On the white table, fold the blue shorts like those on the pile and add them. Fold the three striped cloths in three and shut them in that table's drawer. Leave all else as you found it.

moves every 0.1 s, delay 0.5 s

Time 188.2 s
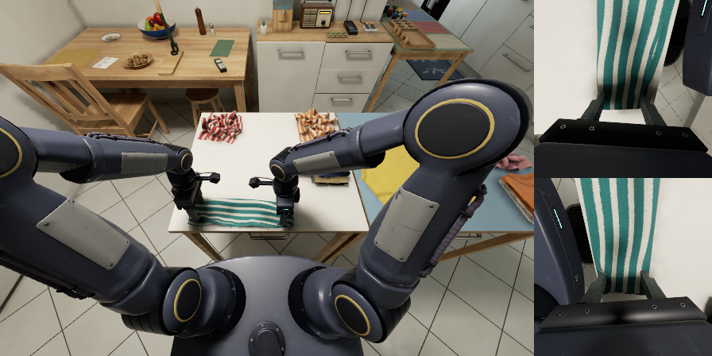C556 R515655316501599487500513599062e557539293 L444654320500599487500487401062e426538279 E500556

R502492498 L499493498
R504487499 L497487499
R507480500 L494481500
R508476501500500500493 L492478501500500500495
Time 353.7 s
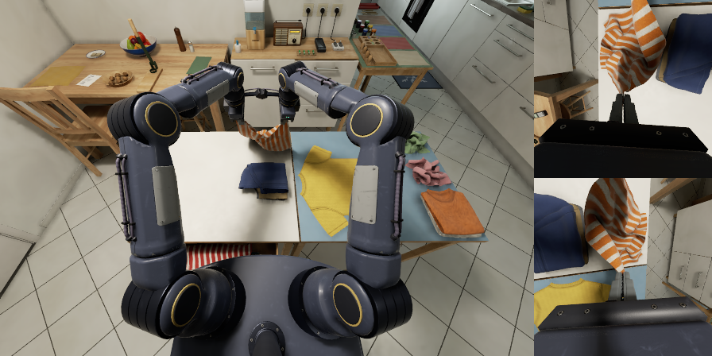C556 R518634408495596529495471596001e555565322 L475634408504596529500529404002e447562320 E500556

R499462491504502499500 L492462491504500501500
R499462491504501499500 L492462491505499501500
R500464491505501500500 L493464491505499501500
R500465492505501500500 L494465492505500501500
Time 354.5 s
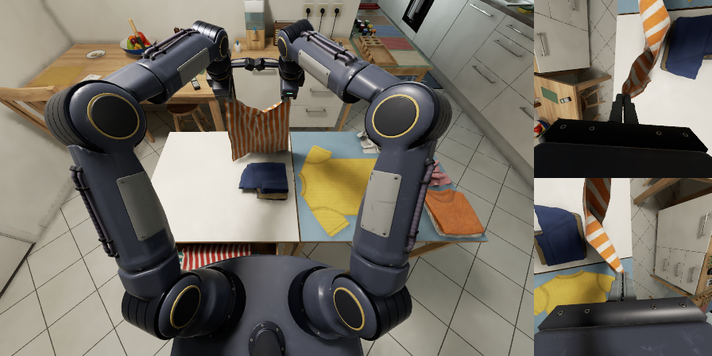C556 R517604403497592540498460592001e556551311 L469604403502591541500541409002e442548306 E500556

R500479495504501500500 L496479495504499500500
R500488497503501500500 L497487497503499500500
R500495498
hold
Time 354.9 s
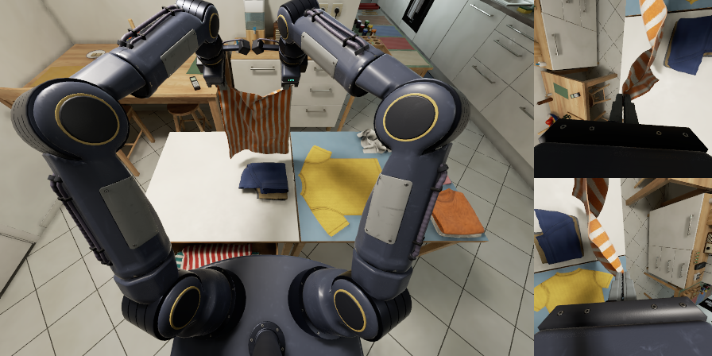C556 R517591400499589546499454589001e556547305 L467591400501589546500546411002e440544299 E500556

R500499499
hold
hold
hold
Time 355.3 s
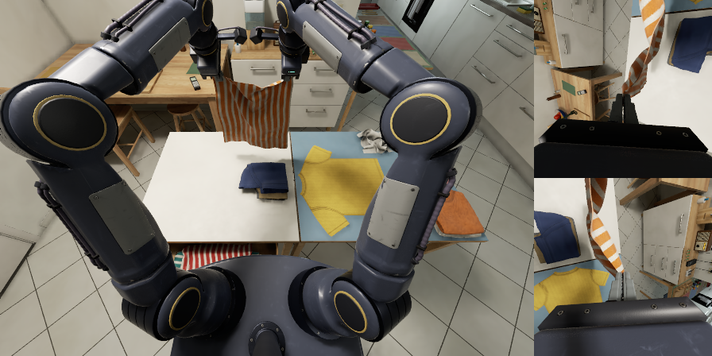C556 R517584399499587550500450587001e556545302 L465584399500587550500550413002e439542296 E500556

hold
hold
hold
hold
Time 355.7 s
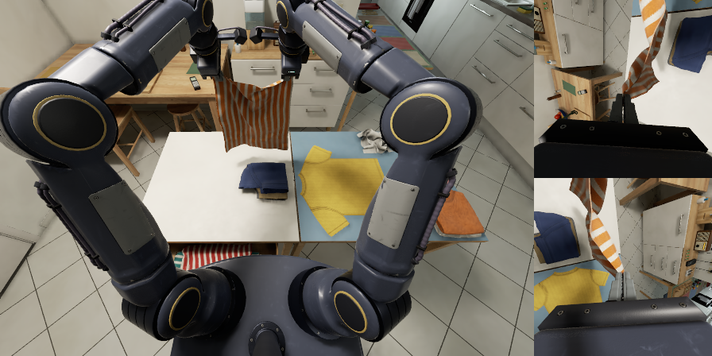C556 R516584399499587550500450587001e556545302 L465584399500587550500550413002e439542296 E500556

hold
hold
hold
hold
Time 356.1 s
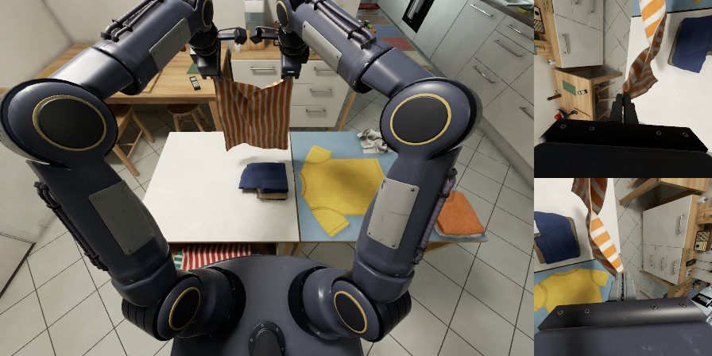C556 R516584399499587550500450587001e556545302 L465584399500587550500550413002e439542295 E500556

hold
hold
hold
hold
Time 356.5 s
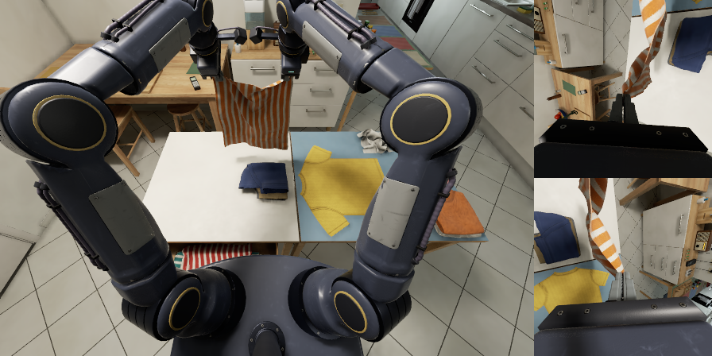C556 R516584399499587550500450587001e556545302 L465584399500587550500550413002e439542296 E500556

hold
hold
hold
hold
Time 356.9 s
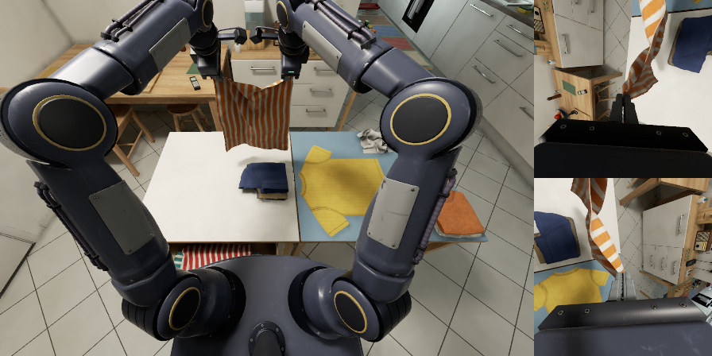C556 R516584399499587550500450587001e556545302 L465584399500587550500550413002e439542296 E500556

hold
hold
R501496495 L499496495
R502493491 L498493491
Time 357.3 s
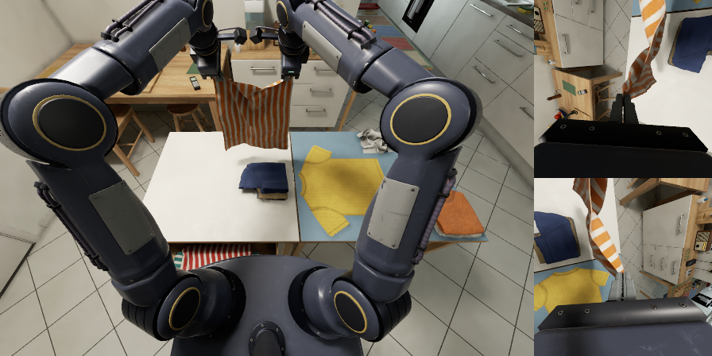C556 R516584399499587550500450587001e556545302 L465584399500587550500550413002e439542296 E500556

R502490487 L497490487
R502490486 L497489486
R502489485 L496489485
R502490484 L496490484
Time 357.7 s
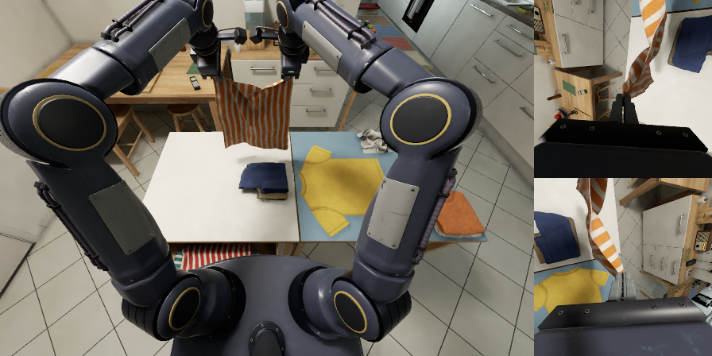C556 R516584399499587550500450587001e556545302 L465584399500587550500550413002e439542295 E500556

R502492483500500499500 L496492483
R502494483 L497494482
R502496481 L497497481
R501498480499500500500 L497498480499500501500
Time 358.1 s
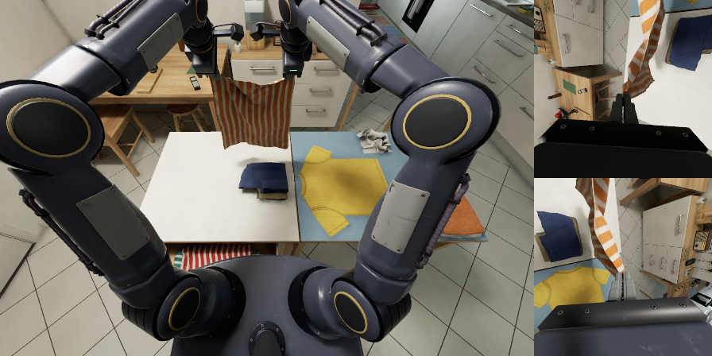C556 R517580394499587550500450587001e557543299 L464580394500586550500550414002e437540292 E500556

R501499477 L497499477
R501500475 L497499475499500500500
R501499473499500500500 L498499473499500500500
R501499472 L498499472498500500500
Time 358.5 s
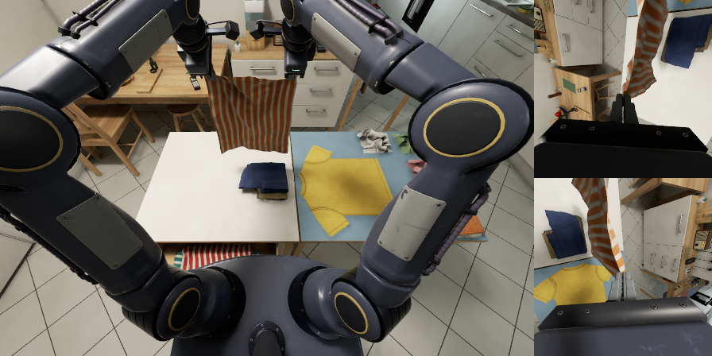C556 R518577388500587550499450587001e560540294 L462578387500586550500550414002e435538286 E500556

R501499472499500500500 L497500471
R501500471499501500500 L497500471
R500499472498500500500 L498499472499500500500
R500499473 L498499474
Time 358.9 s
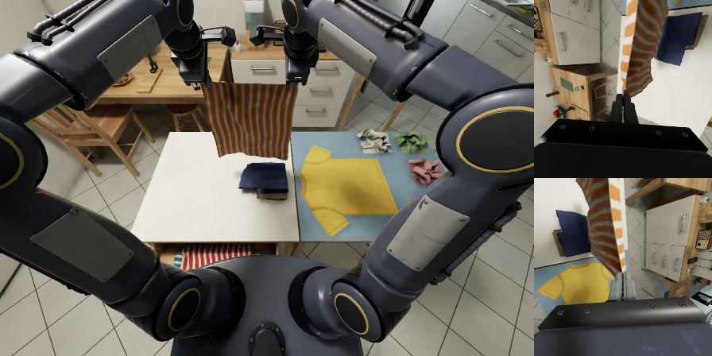C556 R518577379500587549499451587001e563537287 L461577378500587549500549413002e432536278 E500556

R501500476499500500500 L498499476499500500500
R501499477 L498499477499500500500
R501499480499500500500 L499499479499500500500
R500499483 L499500483499500500500
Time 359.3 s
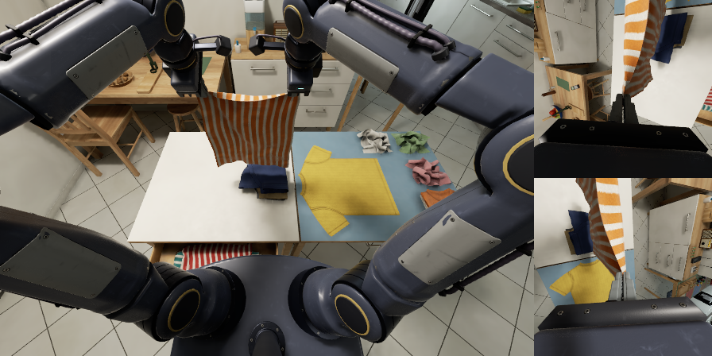C556 R518577368500588548500452588001e567535280 L460578367500588548500548412002e428534269 E500556

R500500489499500500500 L500499490499500500500
L500499496
hold
hold
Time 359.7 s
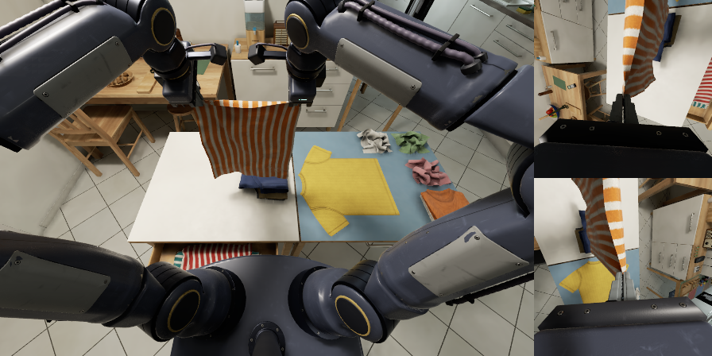C556 R519577358500588547499453588001e570534274 L459577358500589546500546411002e425534261 E500556

hold
B498504500
B493511500
B486521500
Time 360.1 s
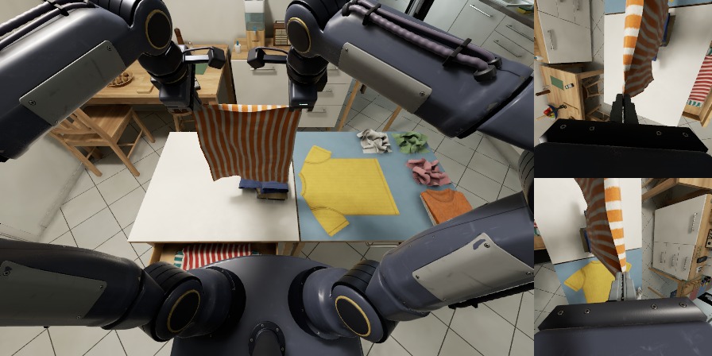C556 R519577355500589545499455589001e572534271 L459577355500589545500545411002e424534258 E500556

B479531500
B473540500
B469546501
L499500499 B466552501
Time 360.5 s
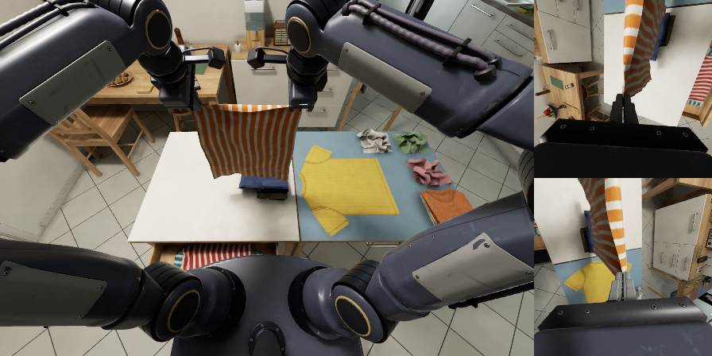C556 R518578355500589545499455589001e571534271 L459577355500589545500545411002e424534258 E500556

B463557501
B463557500
B462558500
B462557500
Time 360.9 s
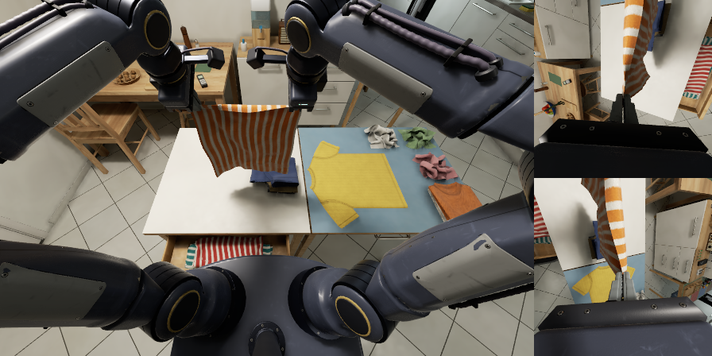C556 R518577354500589545499455589001e574534272 L459577354500589545500545411002e426534259 E500556

R500499499 B465553501
B468549501
B472543501
B477534500
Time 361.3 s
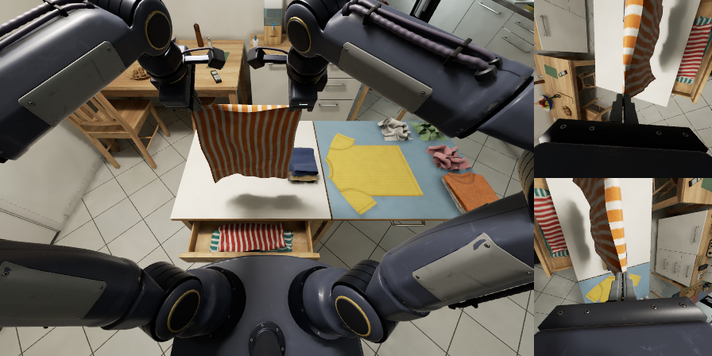C556 R519577355500589545499455589001e575534273 L459578354500589545500545411002e427534260 E500556

B483526500
B489517500
hold
hold
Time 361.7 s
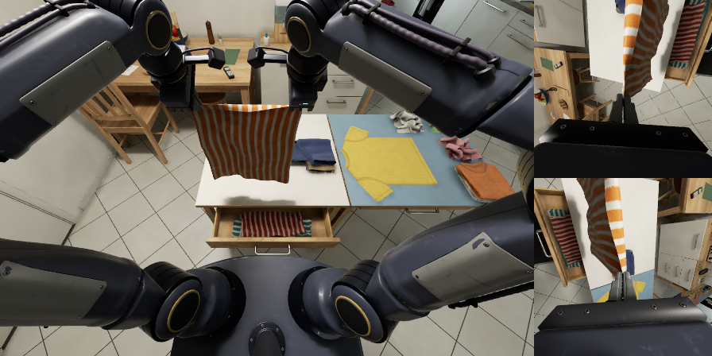C556 R519577355500589545499455589001e574534273 L459578355500589545500545411002e427534260 E500556

hold
hold
hold
hold
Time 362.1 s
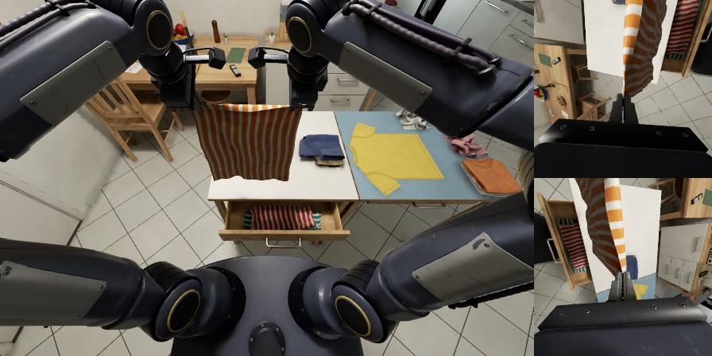C556 R519577355500589546499454589001e573534272 L459577355500589546500546411002e426534259 E500556

hold
hold
hold
hold
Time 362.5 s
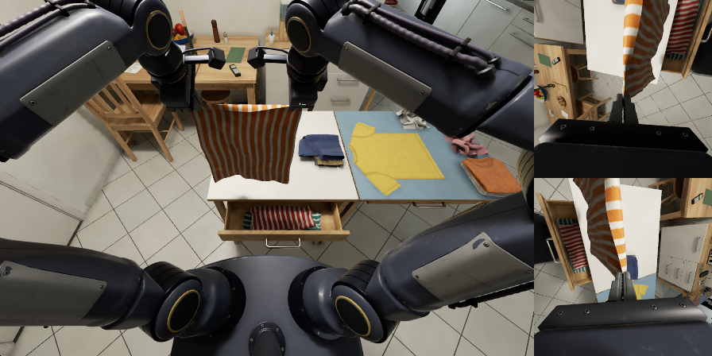C556 R519577355500589545499455589001e571534271 L459578355500589545500545411002e424534258 E500556

hold
hold
hold
hold
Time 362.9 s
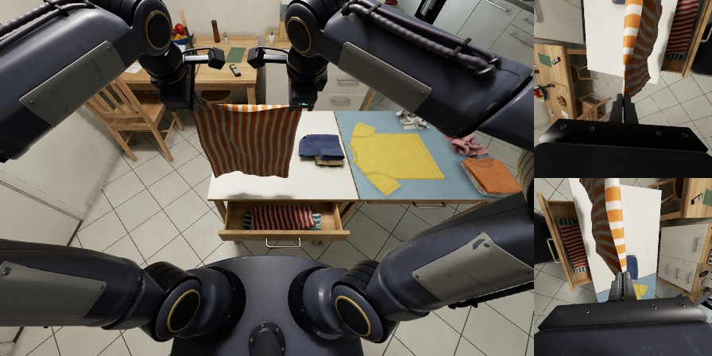C556 R519577355500589545499455589001e571534271 L459578355500589545500545411002e424534258 E500556

hold
hold
hold
hold
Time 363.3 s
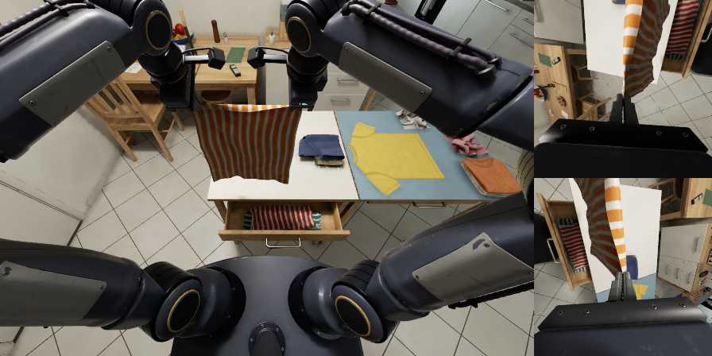C556 R519577355500589545499455589001e572534271 L459578355500589545500545411002e424534258 E500556

hold
hold
hold
hold
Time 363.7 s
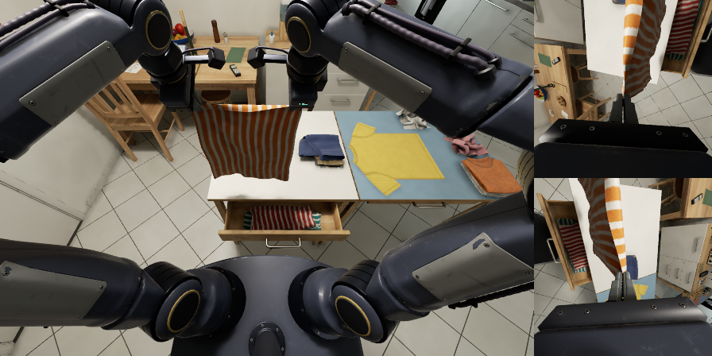C556 R519577355500589545499455589001e572534271 L459578355500589545500545411002e424534258 E500556

hold
hold
hold
hold
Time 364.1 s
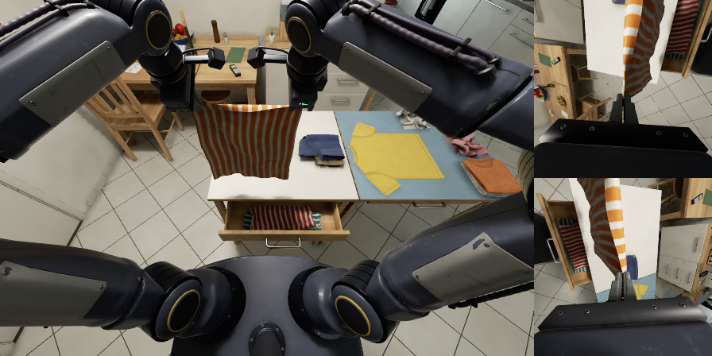C556 R519577355500589545499455589001e572534271 L459578355500589545500545411002e424534258 E500556

hold
hold
hold
hold
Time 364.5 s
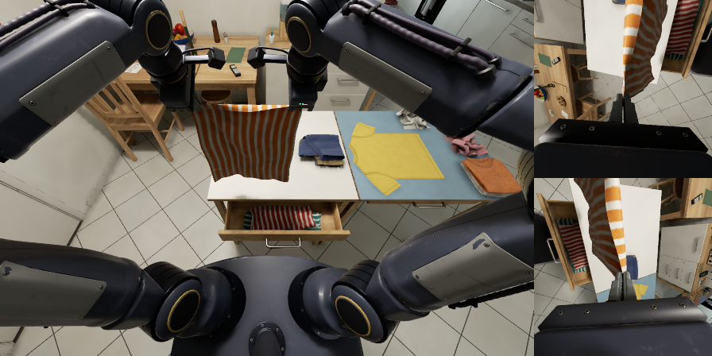C556 R519577355500589545499455589001e572534271 L459578355500589545500545411002e424534258 E500556

hold
hold
hold
R500505498 L500505498
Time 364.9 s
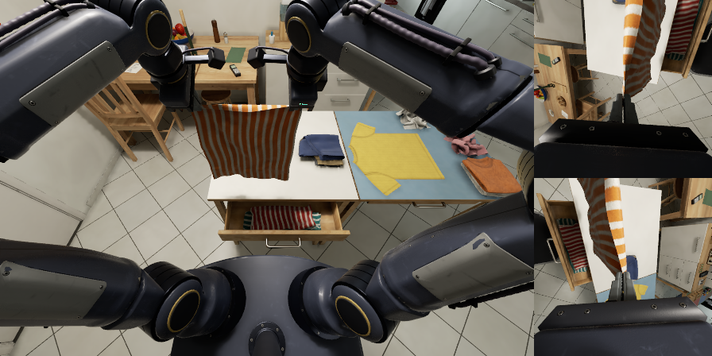C556 R519577355500589545499455589001e572534271 L459578355500589545500545411002e424534258 E500556

R500512498 L500512498
R501518498 L500517498
R501520498 L500520499499500500500
R501522498499500500500 L500522498
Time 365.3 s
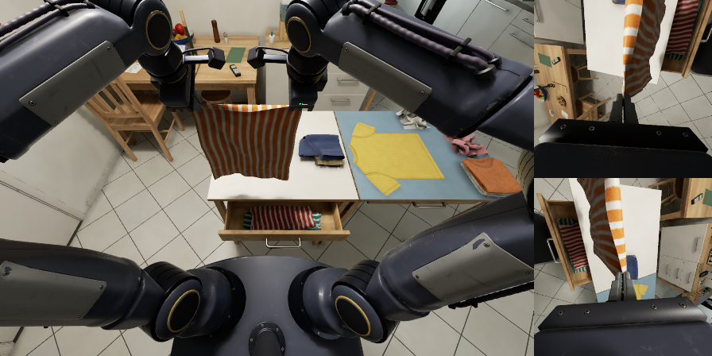C556 R519577355500589545499455589001e572534271 L459578355500589545500545411002e424534258 E500556

R500523498 L500524498
R500524498 L500523498
R500524497500501500500 L500523498
R501522498 L500522498500500500500
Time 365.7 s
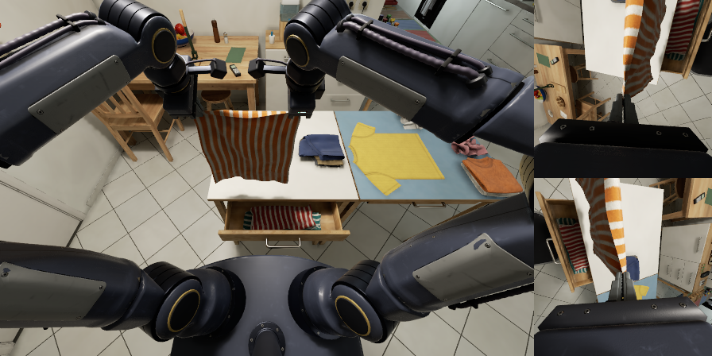C556 R519583355500589545499455589001e572534271 L459583354500589545500545411002e424534258 E500556

R500520499 L500520499
R500518502499500500500 L500518502499500500500
R500516506498500500500 L500516506
R501516512 L500515512498500500500
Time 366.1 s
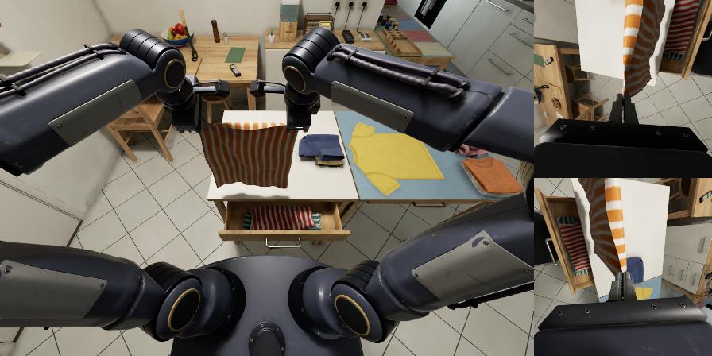C556 R519593354500590544499456590001e572534271 L459593354500590544500544410002e424534258 E500556

R501514516499500500500 L500514517
R501514519499500500500 L500514520499500500500
R500514520499500501500 L500515520499500500500
R500515520499500500500 L500515520499500500500
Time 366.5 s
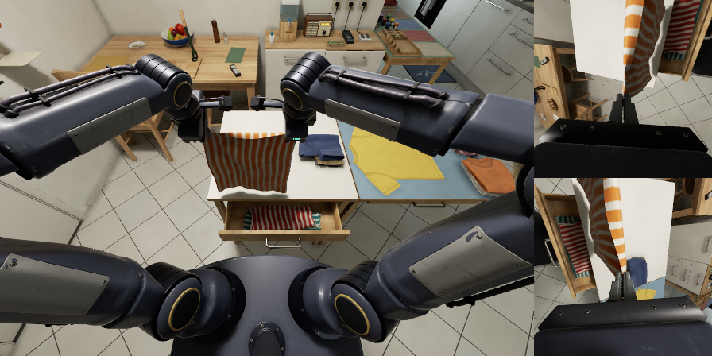C556 R518601355500590543500457590001e571534273 L459601355500590543500543410002e424534260 E500556

R500516520499500500500 L501516519499500500500
R501517520499500500500 L501516520499500500500
R501518522499500500500 L500518521
R500518523499500500500 L500518522499500500500
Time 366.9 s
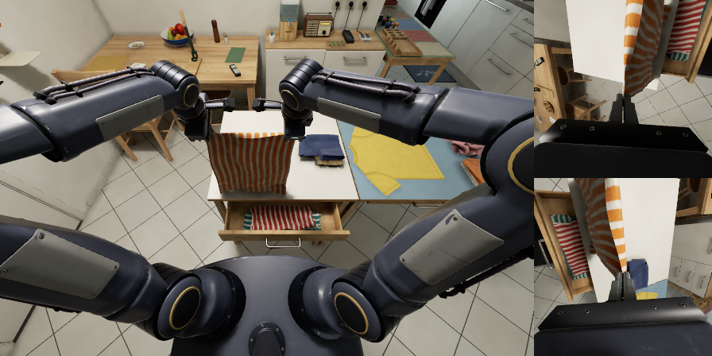C556 R519607362500591541500459591001e569535279 L459608362500591541500541409002e427535268 E500556

R500518522 L500518523
R500518522499500500500 L500518522499500500500
R500518521 L500518521
R501519521 L501519521499500500500
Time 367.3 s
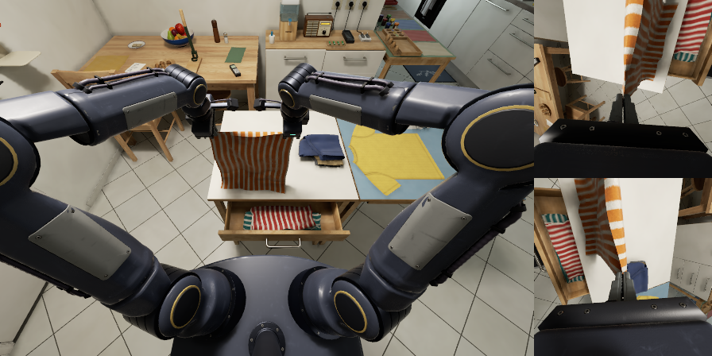C556 R519615371500592539500461592001e565538288 L459615371500592539500539408002e429536278 E500556

R501520522499500500500 L500520522
R501521522 L500520523
R500521522 L500520523500500500500
R500521522500500500500 L501521522499500500500
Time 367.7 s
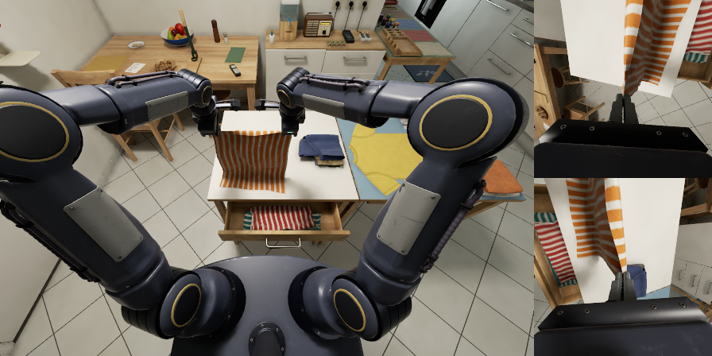C556 R518622381500593538500462593001e562542297 L458623380500593538500538407002e432540288 E500556

R500521522 L500521521
R501520521499500501500 L501520520
R500518519 L500518519500500500500
R500515516499500500500 L500515516499500500500
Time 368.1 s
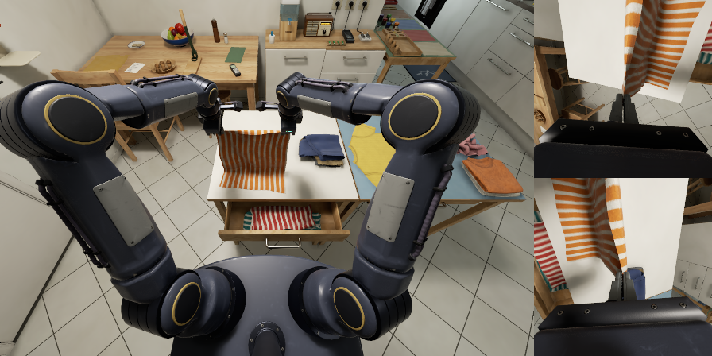C556 R519631390500593536500464593001e559548306 L459631390500593537500537407002e434545299 E500556

R500513513 L500513513
R500507507 L501507507
hold
hold
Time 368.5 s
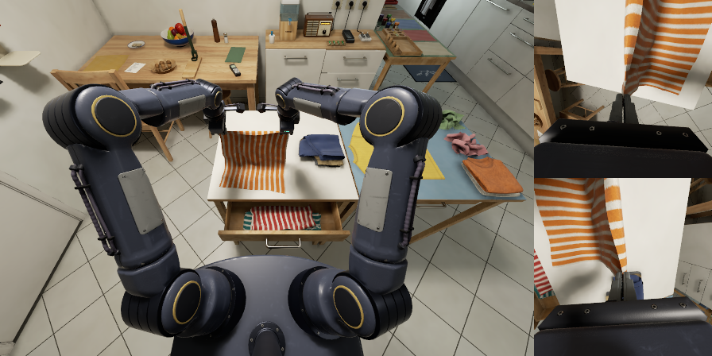C556 R519640399500594535500465594001e556555314 L459640399500594535500535406002e436552309 E500556

hold
hold
hold
hold
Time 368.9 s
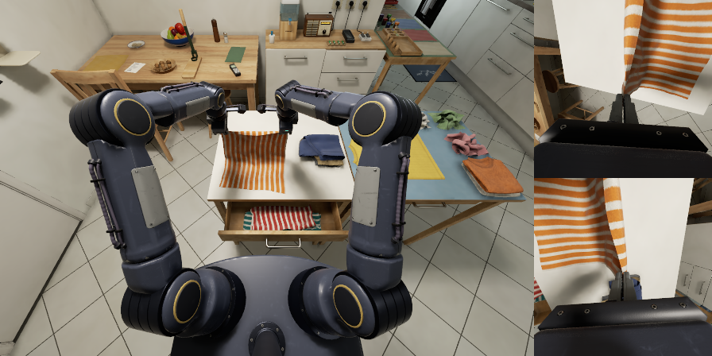C556 R518645404500594534500466594001e555561319 L459645404500594534500534406002e438557314 E500556

hold
hold
hold
R501504503501502500500 L500504506500502500500
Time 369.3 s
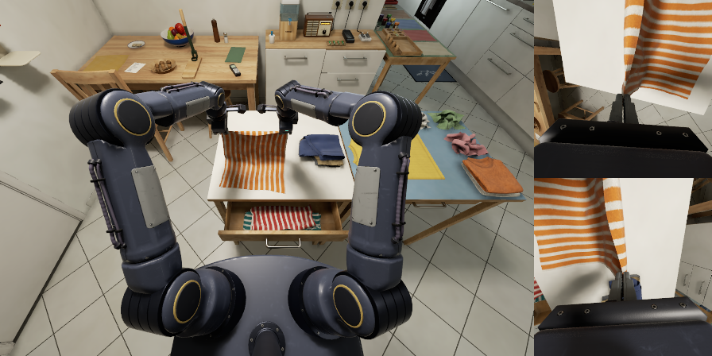C556 R518645404500594534500466594001e554561320 L459645404500594535500535406002e438557315 E500556

R501510509501504500500 L500510514501504500500
R501516514502505500500 L499516521502505500500
R501518515502506500500 L500518523502504500500
R501518514502506500500 L501518522502504500500
R500518514502505500500 L500518522502505500500
R500516515502503500500 L500517522
R501516515503501500500 L500516521503501500500
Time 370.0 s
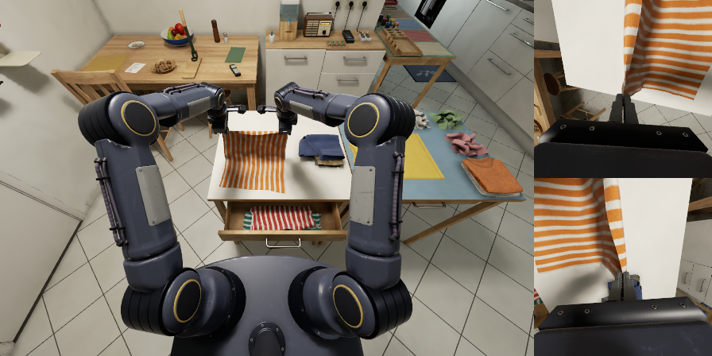C556 R519647407501594535503465594001e553562321 L459647408501594535497535406002e438560317 E500556

R501515514503500500500 L501515520503500500500
R501514512503500500500 L500513518503500500500
R501513510503500500500 L500512515503500500500
R501511507 L500510510503500500500
